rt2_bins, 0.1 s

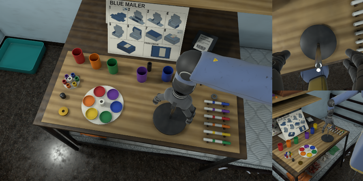R 601 -359 928, 1 1 -100, -49 -87 -1, 143, tips 0 -83 177, 15 82 179, -15 82 179. Base. Camera 268 -207 1797, 44 1 -90, 0 -100 -1

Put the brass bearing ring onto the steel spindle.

0 128 130 146 128 128 128 44 128 129 128 128 125 128 128 125 128 128 128 128
